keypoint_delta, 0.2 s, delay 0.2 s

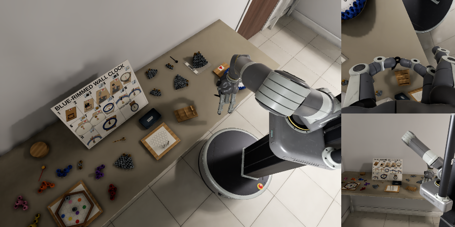R 361 939 567, -1 100 -1, 13 -1 -99, 9, tips 0 -19 158, 30 95 176, 0 14 160, -30 97 176. Base. Camera 1049, 7 90 43, 100 -8 0

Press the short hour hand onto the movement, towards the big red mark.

R569500592508500492494501510t500503498i500500500m500495498r500500500 B500500500
